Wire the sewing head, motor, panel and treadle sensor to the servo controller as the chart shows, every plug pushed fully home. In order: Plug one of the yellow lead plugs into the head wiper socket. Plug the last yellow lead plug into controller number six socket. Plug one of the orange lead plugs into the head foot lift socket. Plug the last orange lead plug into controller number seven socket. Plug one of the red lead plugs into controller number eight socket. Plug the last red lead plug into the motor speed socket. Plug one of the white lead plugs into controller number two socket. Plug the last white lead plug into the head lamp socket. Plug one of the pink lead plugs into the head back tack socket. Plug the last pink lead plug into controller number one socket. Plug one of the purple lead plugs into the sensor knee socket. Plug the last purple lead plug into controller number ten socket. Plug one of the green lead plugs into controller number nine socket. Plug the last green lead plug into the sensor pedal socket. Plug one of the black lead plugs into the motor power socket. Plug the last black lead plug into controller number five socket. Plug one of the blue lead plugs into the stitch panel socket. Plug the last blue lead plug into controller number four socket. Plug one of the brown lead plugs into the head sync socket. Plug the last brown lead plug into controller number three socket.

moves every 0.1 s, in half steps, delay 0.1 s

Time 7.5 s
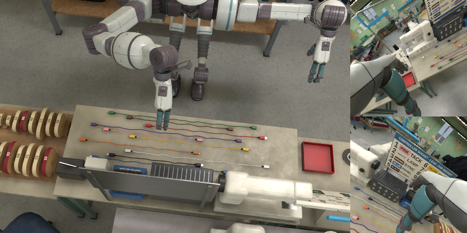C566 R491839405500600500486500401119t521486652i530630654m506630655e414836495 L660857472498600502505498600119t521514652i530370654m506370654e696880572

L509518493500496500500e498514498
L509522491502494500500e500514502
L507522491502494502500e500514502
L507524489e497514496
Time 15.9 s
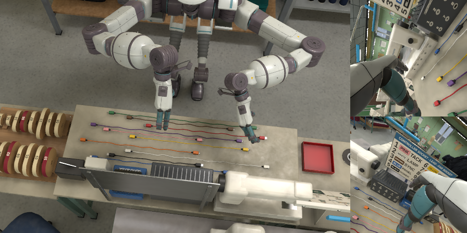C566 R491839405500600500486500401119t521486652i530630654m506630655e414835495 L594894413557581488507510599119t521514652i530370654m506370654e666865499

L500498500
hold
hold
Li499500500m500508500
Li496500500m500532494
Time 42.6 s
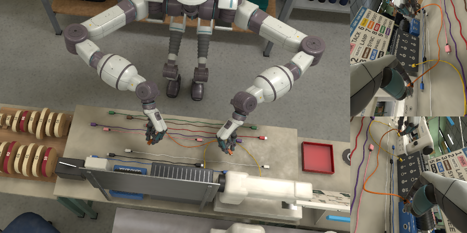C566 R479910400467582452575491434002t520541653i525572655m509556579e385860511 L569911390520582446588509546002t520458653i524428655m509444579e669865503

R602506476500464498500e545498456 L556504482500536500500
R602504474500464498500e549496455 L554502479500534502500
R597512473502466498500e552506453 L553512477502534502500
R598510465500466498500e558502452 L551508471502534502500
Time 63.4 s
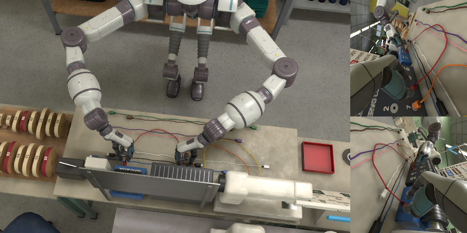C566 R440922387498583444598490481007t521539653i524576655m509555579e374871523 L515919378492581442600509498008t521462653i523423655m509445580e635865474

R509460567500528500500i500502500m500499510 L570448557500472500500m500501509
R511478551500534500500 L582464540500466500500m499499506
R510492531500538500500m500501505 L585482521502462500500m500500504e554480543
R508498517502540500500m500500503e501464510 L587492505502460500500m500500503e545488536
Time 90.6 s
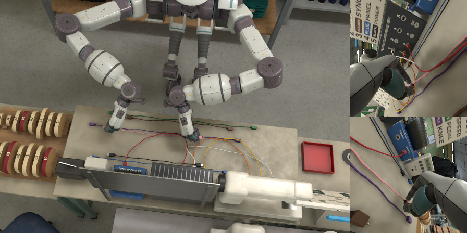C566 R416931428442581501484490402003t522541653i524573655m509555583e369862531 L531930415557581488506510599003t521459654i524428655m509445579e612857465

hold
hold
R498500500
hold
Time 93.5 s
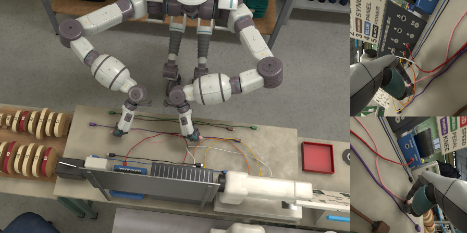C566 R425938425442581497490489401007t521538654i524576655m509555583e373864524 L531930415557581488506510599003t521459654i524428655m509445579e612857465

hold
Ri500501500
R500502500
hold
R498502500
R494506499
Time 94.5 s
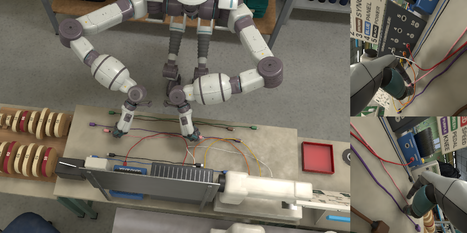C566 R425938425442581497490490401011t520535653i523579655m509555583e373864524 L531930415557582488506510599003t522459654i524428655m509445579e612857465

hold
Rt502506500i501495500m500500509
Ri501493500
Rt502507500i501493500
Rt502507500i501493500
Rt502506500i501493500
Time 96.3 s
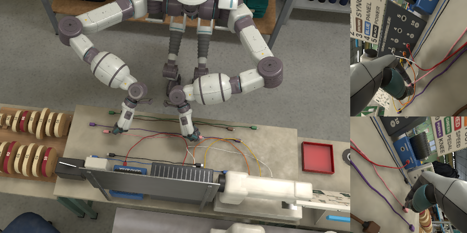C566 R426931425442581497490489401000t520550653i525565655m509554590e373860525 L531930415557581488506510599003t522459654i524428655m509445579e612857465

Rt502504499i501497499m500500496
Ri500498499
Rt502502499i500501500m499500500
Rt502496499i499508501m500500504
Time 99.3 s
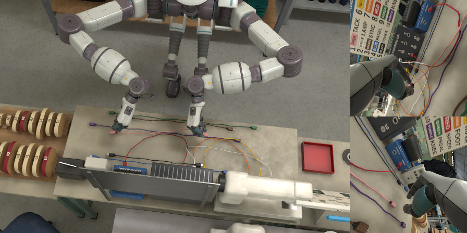C566 R428920426442582500486490402008t521538654i524579655m508554593e375856524 L538916415545582465546512588003t522459654i524428655m509445579e638851479

R504516501 L512494500499522504500
R502510500500502500500 L508496499500512502500
hold
hold
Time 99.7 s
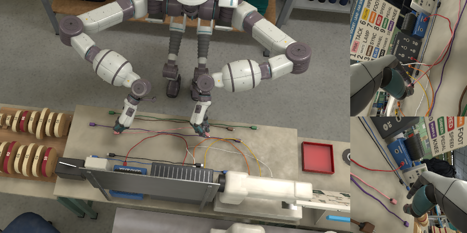C566 R429922426442581501484490402008t521538654i524579655m508554593e376857522 L539914415539582459556514581002t522459654i524428655m509445579e644852482

hold
hold
hold
R507520495500492500500
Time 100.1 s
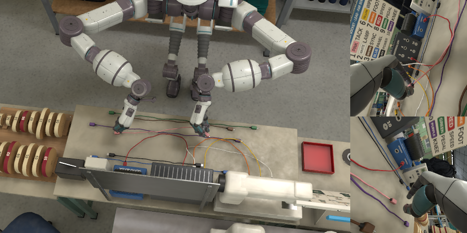C566 R429922426442581501484490402008t521538654i524579655m508554593e376857522 L539914415539583459556514582002t522459654i524428655m509445579e644853482

R515542492500484500500e500510498
R517564490500478500500 Le498494500
R513566490500478500500
R501558494500484498500
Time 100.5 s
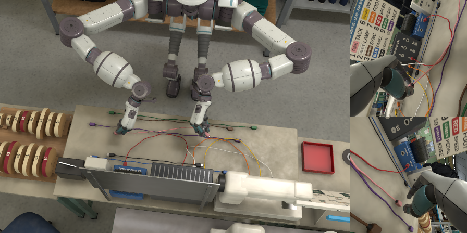C566 R432933424442581494497490401008t521538653i524579655m508554593e376860522 L539914414539583459556514582002t522459654i524428655m509445579e644852482

R488542500
R482520498
R482508500
Rt502499500
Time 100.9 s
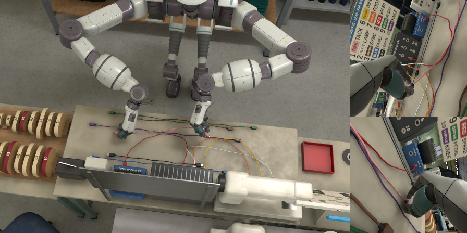C566 R430938423443582492500490401007t520539653i524579655m508554593e374864524 L539914415539583459556514582002t522459654i524428655m509445579e644852482

R492506499
Rt503498500
Rt503498500
Rt502500501i500498500
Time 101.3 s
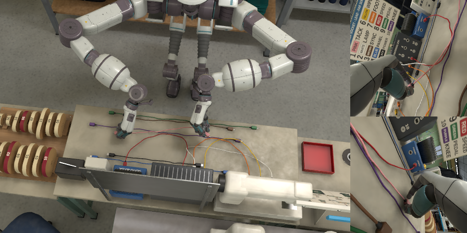C566 R429938423443582492500490401007t520539652i524579655m508554593e373864524 L539914415539583459556514582002t522459654i524428655m509445579e644852482

Rt501503501i500495500
hold
Rt502505500i501495500
Rt502506500i501494500
Rt502504499i500497499
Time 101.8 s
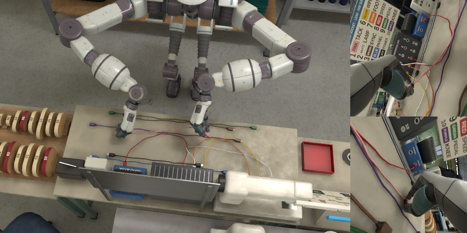C566 R429938423443582492500490400003t519541654i524575655m508554593e373864524 L539914415539583459556514582002t522459654i524428655m509445579e644852482

Rt503507498i501494498m500500497
Rt503510496i501490496m500499496
R498504500
R500496500t504511497m500500496
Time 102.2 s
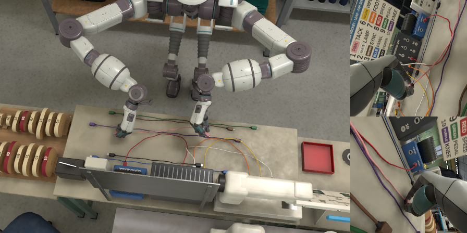C566 R429938423443582492500490401001t519542653i524573655m508553589e373864524 L539914415539583459556514582002t522459654i524428655m509445579e644852482

R502484500m500500496
R506466499t503509498i501492498m500500496
R508458501t502506499i501495499m500500496e502476500 L500500500
R506470501t502505499
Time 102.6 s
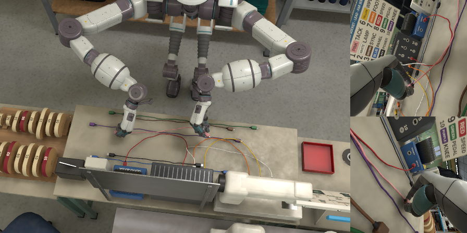C566 R429934423443582492500490401001t520542653i524573655m509554585e373861525 L539914414539583459556514582002t522459654i524428655m509445579e644852482

Rt501505499m500501498
R500500500
Rm500501500
R502496500t501507498i501494498 Lt502486496i502513496
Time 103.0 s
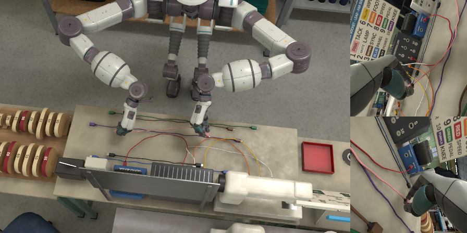C566 R430932423443582492500490401002t520542653i524574655m509555583e373860525 L539914414539583459556514582002t522459654i524428655m509445579e644852482

R510478499500496500500t501508498i501493498m500500499 L504500499500502500500t502483495i502516495
R522458499500494502500i501492498m500500498 L508500499500504500500i502517495m500499500
R538436497500488502500m500501497 L516498498500508500500t502483495i503517494
R552422495500484500500e511464494 L522496497500512500500
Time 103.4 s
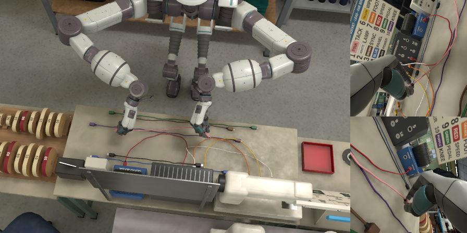C566 R434924423443581489504490401002t520542653i524573655m509555581e374858524 L541914414538582458559513580002t522459654i524428656m509444579e646853484

R564418494500478500500e517456492 L528494496500516500500
R576422492500476500500m500500499e519458487 L529494494500518500500
R584438491502472500500e520468483 L533496492500520500500
R589446488502468500500e524468481 L537492487500522502500
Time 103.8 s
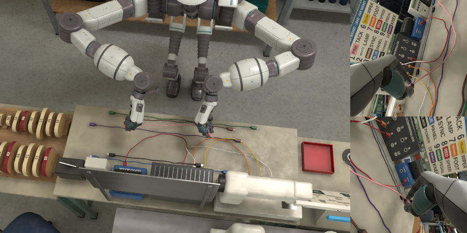C566 R449908421445581480521490403002t520542653i524573655m509556579e378849522 L546913413533582454568513572002t522459654i525429655m509444579e655854491

R595458487500464500500t501509498i501492497e527476476 L539494487500522502500
R597466487500464500500t501510498i501490497e527482474 L541492487500524500500
R597476487500462500500t502512497i502489496e529488472 L541492487500526500500
R597484485500462500500t502513496i502487496e529488472 L541494487500526500500
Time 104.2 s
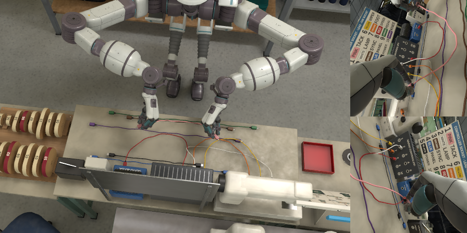C566 R467901418451581468542491410002t520542653i524573655m509556579e384845516 L553912410526582449578513561002t522459654i525429655m509444579e665856500

R597490485500462498500t502515495i502486495e530496470 L540496485502524500500
R597490483502462498500t503516495i502485495e532500468 L540496481502526500500
R596492479502462500500m500500499e536498465 L540496479502526502500
R595494473500462500500e538496465 L539496477500526502500
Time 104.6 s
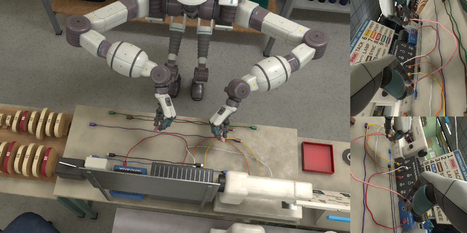C566 R490898414462581456567492427001t519543653i524573655m509556579e391843509 L561911406515583446589512544002t522459654i525429655m509444579e672857508

R595494469500462498500e540498465 L539498475500524502500
R592494466500462498500e543504462 L539502471500524500500
R592496460500462498500e545504462 L536504465500526500500
R593498453500462498500e549508459 L535504459500526500500
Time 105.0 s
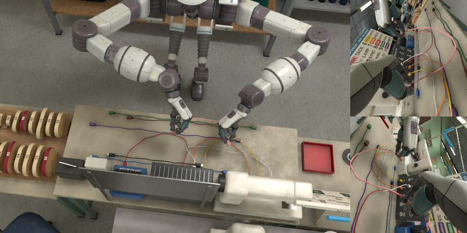C566 R508897408473581448583492444001t519543653i524573655m509556578e401843501 L568910401506582444595513530002t522459654i525429655m509444579e674858512

R590500446500462498500e559506456 L534508453500524500500
R587502440500464500500 L531510447500524500500
R580506431500466500500 L529514442500524500500
R573508426500468498500 L526516436500522502500
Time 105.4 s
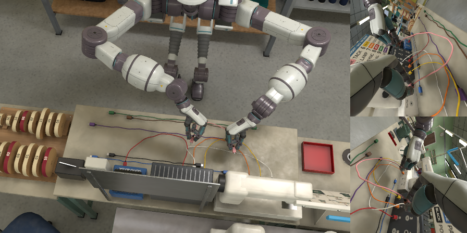C566 R527897396487581443594493467001t519543653i524573655m509556578e414844492 L574912391496582443598513513002t522459654i525429655m509444579e673863508

R559510424500474498500 L519516433500516500500e470522456
R545512428500480498500 L513514434500512500500e466516454
R527512442500488498500 L507510447500508500500e468510460
R513508458500494498500 L503510461500504500500
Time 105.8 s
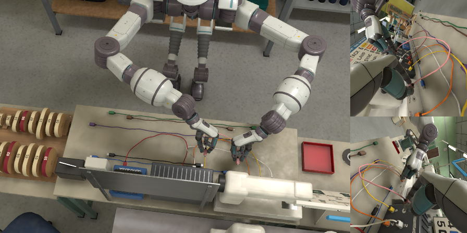C566 R540899380497582443598492484001t519543653i524573655m509556578e427852483 L578915376489583445599514501002t522459654i525429655m509444579e667867500

R505504477 L499502480
hold
R500500500498500500500t503513496i502487495
Rt503508498i502491497
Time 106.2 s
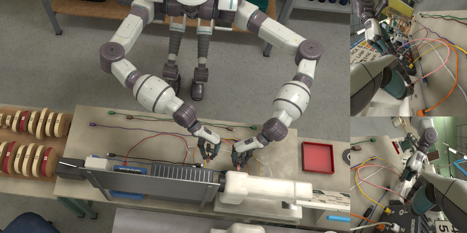C566 R540900377498582442599492485001t519543653i524573655m509556578e429854482 L578916374489583445599514500002t522459654i525429655m509444579e665867498

Rt502507498i501493498
hold
R500500500
L500500500
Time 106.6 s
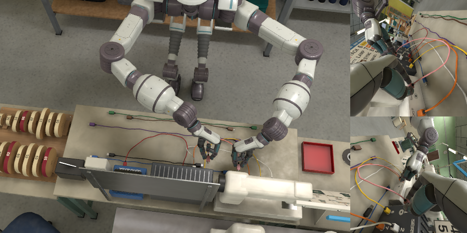C566 R540900377498581442599492485002t520542653i524573655m509556578e429854482 L578916374489583445599513501002t522459654i525429655m509444579e665867498

hold
hold
hold
R497524492500502500500 L503524490
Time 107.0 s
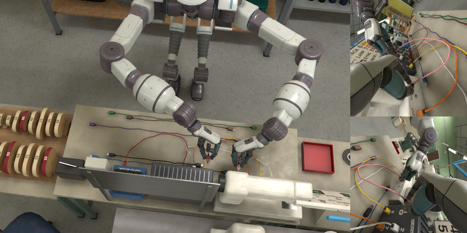C566 R540900377498581442599492485002t520542653i524574655m509556578e429854482 L578916374489582444599513501002t522459654i525429655m509444579e665867498

R494546485502504498500t502509498i501490497e503516496 L506548481500502502500t503479493i503520492
R491558479502504498500t502510498i502489497 L505562475501502504500i503521492e488534483
R493550477500504498500i502490497 L505552475t503478493e488526485
R495532480 L503532479498500502500e488514487
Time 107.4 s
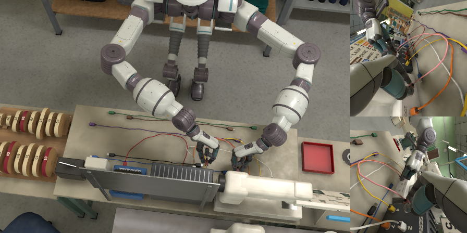C566 R539909373497582443598491483002t520542653i524573655m509556578e429858481 L579926369487582445599515500002t522459653i524429655m509444579e663873495

R496520484 L500520486500500502500
R497506490500500500500 L499506490
R497504496 L499504496
hold
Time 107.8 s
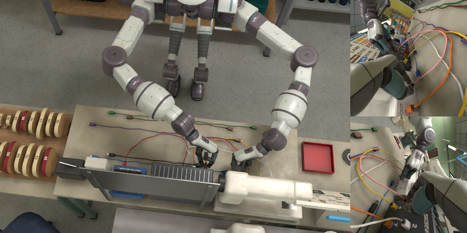C566 R538912371497582443598491482002t520542653i525573655m509556578e430860480 L579929367486582445599516499002t522459654i524429655m509444579e661875493

hold
hold
hold
R502500498500506500500 L500500498500502500500
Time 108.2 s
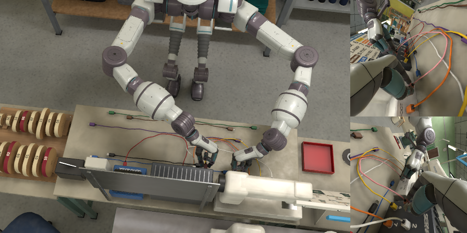C566 R538912371497582443598491482002t520542653i525573655m509556578e430860480 L579929367486582445599516500002t522459654i524429655m509444579e661875493

R501498496498510502500 L499500496498504500500
R501498492 L499500492
R501500490 L499500490
R498502488 L498502488
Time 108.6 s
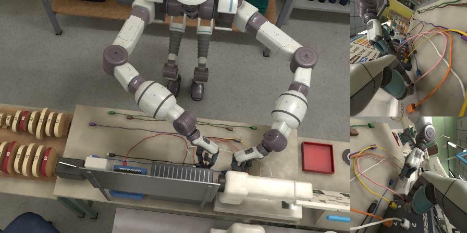C566 R538912370494582442597492478002t520542653i525573655m509556578e432858480 L579928366485582444599516498002t522459654i524429655m509444579e660875492

R498502488 L498504486
Rt502511497i501490497
Rt502513496i501488496
R497504494t502515495i502486495
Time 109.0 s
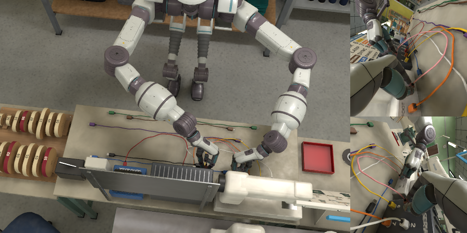C566 R538912369494582442597492478002t521542654i524573655m509556578e433859480 L579928365485582445599516497002t523459654i524429655m509444579e659876491

Rt502517494i503484494
Rt502522493i503480493 Lt501476492i504524491
R496504497t503525491i504477491 Lt502474491i505525490
R496504499 L499504492i505526489
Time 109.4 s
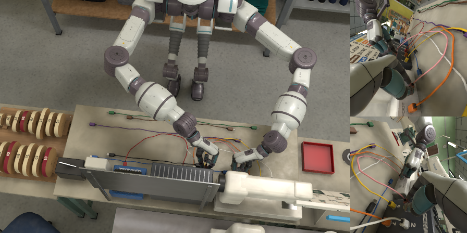C566 R538912369494582442597492478001t521543653i525573655m509556578e433859480 L579928365485582444599516498002t523459654i528429656m509444579e659876491

R497506490i503476490 L498506488
R498506482i501476490 L496506486502502500500i496525488
R495508476500498500500 L497508478t506474491i503525490
R493512475 L499512474500502500500
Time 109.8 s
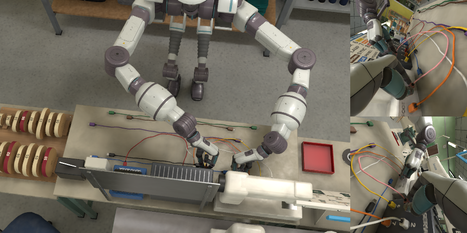C566 R538912368495582442597492479001t521543653i525572655m509556578e434860479 L579928364485582445599516497002t522459654i525430655m509444579e657876490

R493514477 L499514478
R493512479500500500500 Lt501473490i502525489
hold
hold
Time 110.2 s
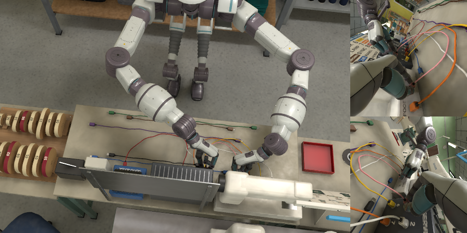C566 R538912367495582443598491480001t521543653i525572655m509556578e434862479 L579928362485582445599516496001t524458654i532430656m509444579e656877489

hold
R499506492t501517495i502483494 L499508494t500482494i497520492
R502502500t500505499i500495499 L500502500t500495499i498505499
R502502500t500499500i500501500 L500502500t501500500i501500500
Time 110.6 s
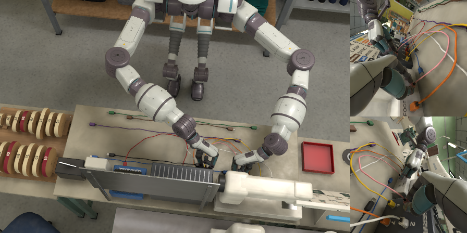C566 R538912367495582442597492479002t521542653i525573655m509556578e434861479 L579928363485582445599516497002t523459654i530429656m509444579e657877489

Lt501500500i501500500
Rt501500500i500501500 L500502498t500501500i501500500
R498498500t501500500 L500498500i500500499
R499486510t501497500i500503500 L501486510t500503499i500496499m500500501
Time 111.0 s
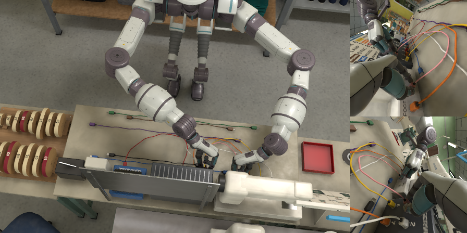C566 R538912367495582442597492479005t521540654i525575655m509556578e433861479 L579928362485582445599516496005t524461654i532427656m509444579e657876489

R497470523500502500500t501497499i500503499 L503470524500498500500t499505499i497493498m500501506e521476521
R490454544500504500500i500503499e470452520 L504448542500494500500t498504499i494493499m500500507e532464532
R476446560500508500500t500499500i499502500m500499506 L501436556500492498500t498500500i494497500m500500507e540460543
R455452571500516500500m500499507 L492438564500486498500m499500507e541454547
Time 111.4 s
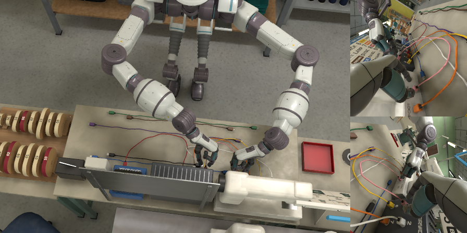C566 R536904375493581442597491476009t522537653i525578654m509555579e427852483 L579919370487582444599515500012t522465653i526420655m509444586e663870496

R435470571500522500500i499500500m500500507 L484450565500480500500t499497500i497501500m499501506e539448547
R418488563500526500500i499500500m500500504 L475464558502474500500m500501505e528446543
R410498554502528500500m500500503 L470474550502472498500m500500502e519448534
R405504547502530500500m500500503 L466484545502470498500m500500501e509458521
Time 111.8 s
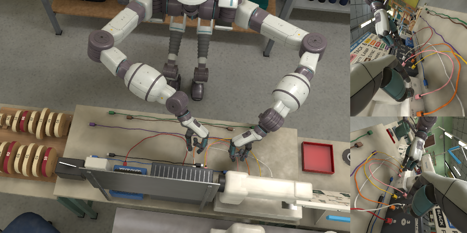C566 R520900389483581444591491460009t522537653i524579655m509555587e412843493 L575911382498582443597515517009t522462653i523421655m509445592e669860504

R403504543502532500500m500500503 L465486541502470498500e506470515
R403508541502532500500m500500503 L465488541500468500500e501484506
R402508539502532502500m500500503 L465490539500468500500e498498498
R402506537500532502500 L464490535500468500500
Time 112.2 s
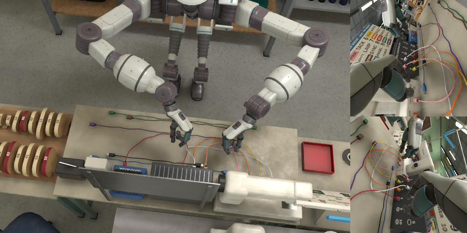C566 R499901398472582449580490441009t522537653i523579655m509555591e399843503 L569908391510583445591514538009t522462653i523421655m508445593e670856506

R402508537500532502500m500500502 L464490533500468498500
R400510535500534502500 L462490533500468498500
R398510534502534502500 L460490534500468498500
R400510533502532500500e456502546 L462492531502468498500
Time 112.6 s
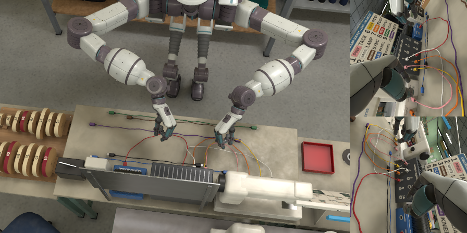C566 R478903406461581457564490424009t522537653i523579655m509554592e387846512 L562906398523582448581513558009t522462653i523421655m508445593e666854502

R400510533500532500500 L462492531502468498500
R400508533500534502500 L462492531500468498500
R400512533502534502500e463510543 L462492531500468498500e450472458
R399514531502532502500e465508543 L462496531500468498500e446468459
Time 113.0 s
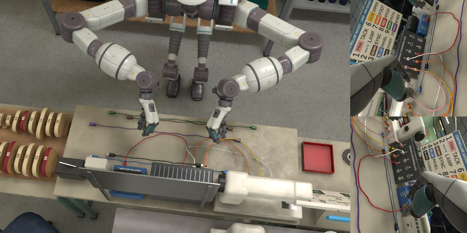C566 R457905413453582467545490411009t522537653i523579655m509555593e378847522 L555905405535582455566513574009t522462653i523421655m508445593e658850494

R399514531500532502500e467510543 L462496531502468498500
R397516532500532502500e467516543 L462498531502468498500
R399520531500532502500e469514542 L462498531502468498500
R399524531500532500500e471516542 L462502531502468498500
